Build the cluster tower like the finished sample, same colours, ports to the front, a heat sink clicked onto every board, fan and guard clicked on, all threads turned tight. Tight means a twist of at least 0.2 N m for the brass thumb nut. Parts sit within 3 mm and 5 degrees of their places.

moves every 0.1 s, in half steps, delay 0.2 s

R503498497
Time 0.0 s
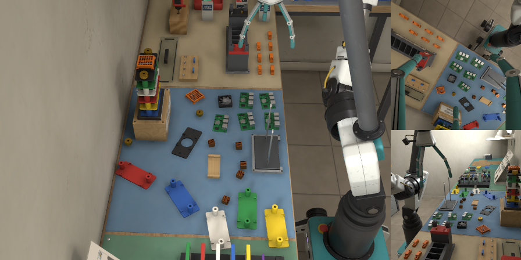C549 R555755565500600500495500400175t500404700i583548700m417548700e635716588

hold
R500498498
R500498498e498498508
Re500492508
Re502488509
R503500497e502484511
Re503482511
Re503478513
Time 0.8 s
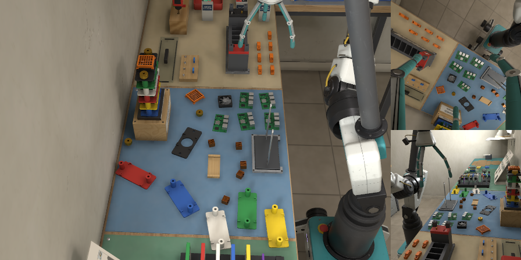C549 R555755565500600500495500400175t500404700i583548700m417548700e635714589

Re505476514
Re505472514
Re505470514
Re505466514
Re504464515
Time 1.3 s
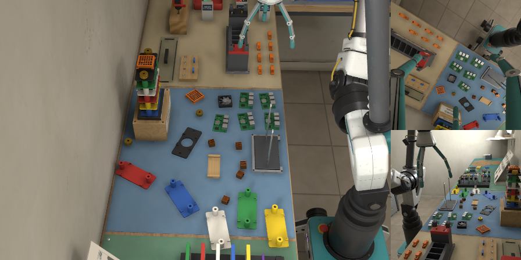C549 R555755565500600500495500400175t500404700i583548700m417548700e637709590

Re504462515
Re504460515
Re504460515
Re504460515
Re503460515
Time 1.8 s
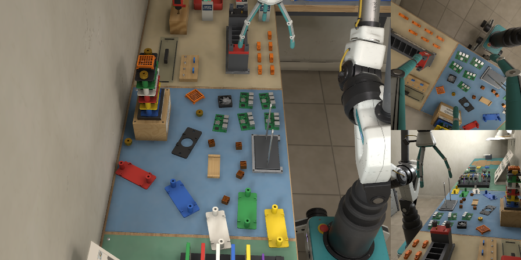C549 R555755565500600500495500400175t500404700i583548700m417548700e638700592

Re503460515
Re501460515
Re501462515
Re501462515
Re499462514
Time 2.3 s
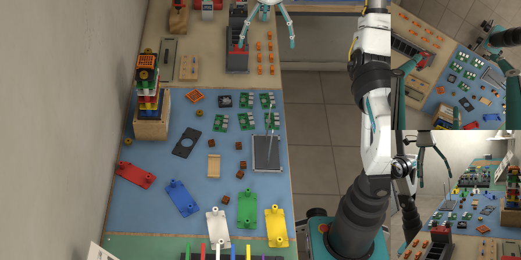C549 R555755565500600500495500400175t500404700i583548700m417548700e639690594

Re499462514
Re499464514
Re499466514
Re497466514
Re497466514
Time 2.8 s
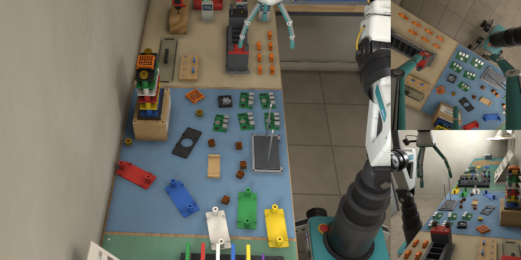C549 R555755565500600500495500400175t500404700i583548700m417548700e638680596

Re497466514
R502496499e495466513
Re495466513
Re495468513
Re495474513
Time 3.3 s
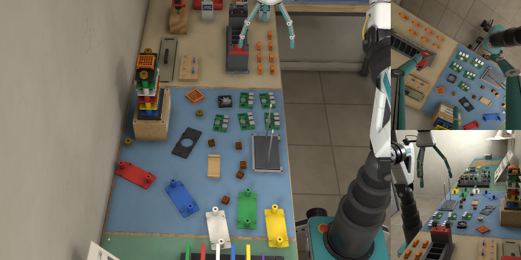C549 R555755565500600500495500400175t500404700i583548700m417548700e637672598

R503496497e495482511
Re498486510
hold
Re501494506
hold
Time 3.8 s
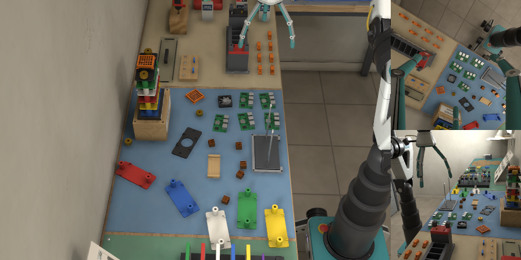C549 R555755565500600500495500400175t500404700i583548700m417548700e635665599

hold
hold
hold
hold
B506504500
B518512500
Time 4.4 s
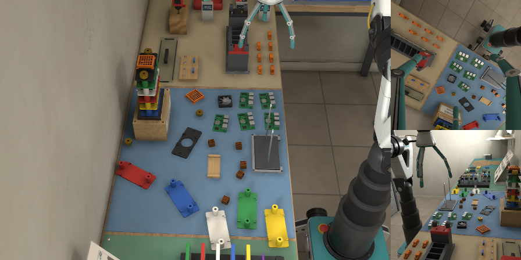C549 R555755565500600500495500400175t500404700i583548700m417548700e635663599

B531521500
B540528500
B543530500
B539526500
B528518500
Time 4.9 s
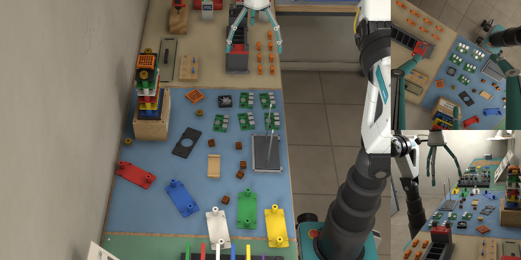C549 R542755557500600500495500400175t500404700i583548700m417548700e623662592

B514508500
hold
hold
hold
hold
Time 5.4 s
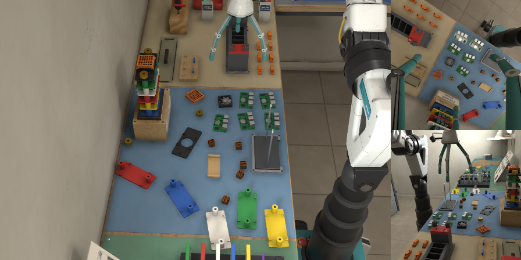C549 R532754550500600500495500400175t500404700i583548700m417548700e612664586

hold
hold
hold
hold
hold
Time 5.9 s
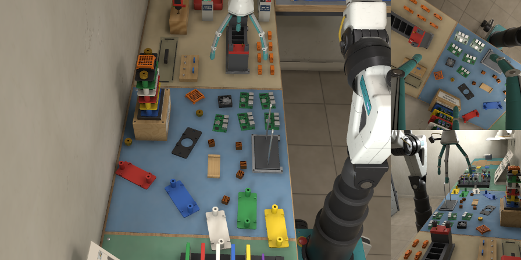C549 R532755551500600500495500400175t500404700i583548700m417548700e612663586

hold
hold
hold
R504498499
R505496503498502501500
R506496508
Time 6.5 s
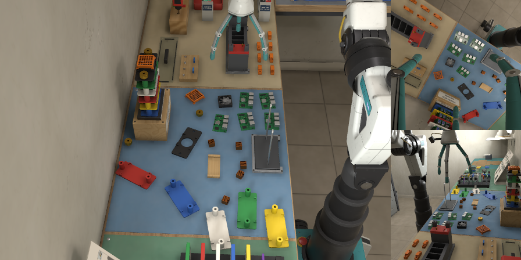C549 R532755551500600500495500400175t500404700i583548700m417548700e612663585

R507494512495504503500
R508494516495504503500
R510496517495506503500
R512496519493506504500
R514498520491506504500
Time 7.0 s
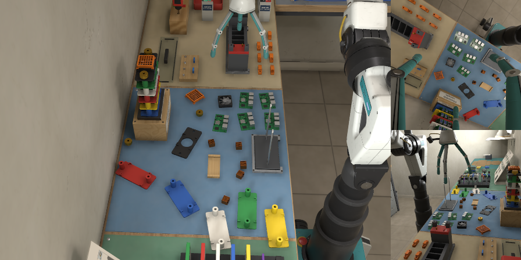C549 R533754553499600497493497400175t500404700i583548700m417548700e615666587

R513500522488506505500
R514502520489504503500
R512504517486504505500e537558527
R511506513486502505500e532566528
R510510509485502504500e531576532
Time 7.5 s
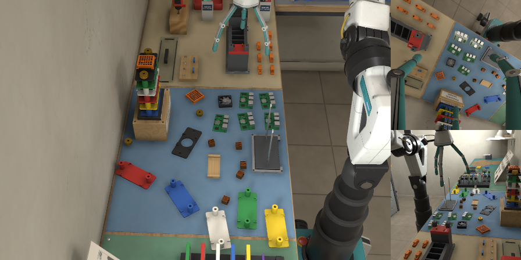C549 R535755557495599490489490401175t500404700i583548700m417548700e623674592

R509514506485500504500e524578530
R504516499483498504500e518580529
R500518492483494504500e510584527
R497518485483492504500e503582523
R491518477483490504500e495582521
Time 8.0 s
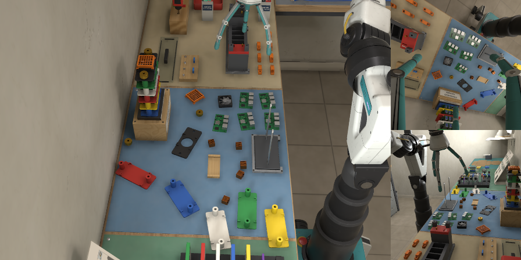C549 R536757559492597479488478403175t500404700i583548700m417548700e629688598

R489518470483488504500e483580519
R484516463485484504500e475578517
R480514456486480505500e464572514
R477512451488478505500e454564510
R474508446489476503500e446556510
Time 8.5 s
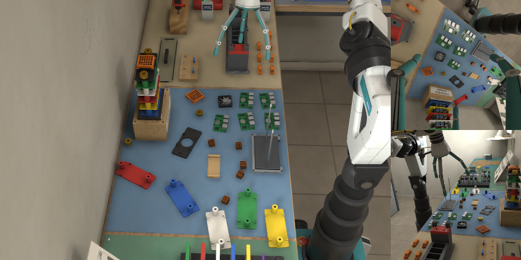C549 R534761554490593465497465406175t500404700i583548700m417548700e626706603

R472504444493474504500
R471498442495472503500
R473494440499472504500
R473490440501470504500
R475486442503470505500e426512492
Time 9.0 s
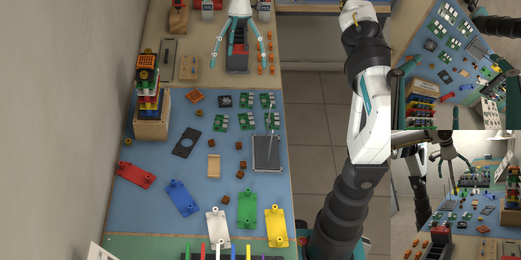C549 R529763543495590457515459410175t500404700i583548700m417548700e613719604

R476482445507470506500
R475478449509472504500
R479478452513474505500e431480486
R479476458514474503500
R482474465517476506500
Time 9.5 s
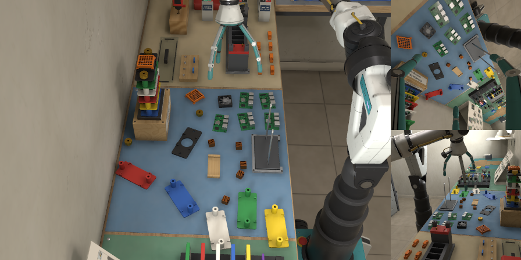C549 R523761532501592460535462415175t500404700i583548700m417548700e595723602

R485472468517476504500
R488472474519480505500
R489472479519482505500
R490472483519484505500
R491472486517486504500
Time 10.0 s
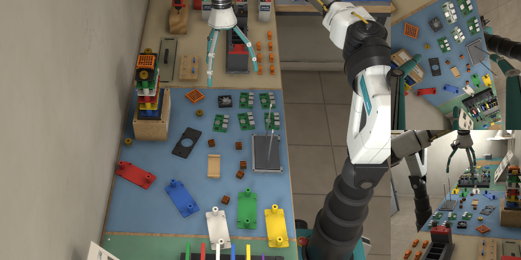C549 R519756525505596471551473419175t500404700i583548700m417548700e580719597

R492474490517488504500
R493476494517490504500
R497476497516490504500
R497478497514492501500e530378497
R497480497512494501500e548350499
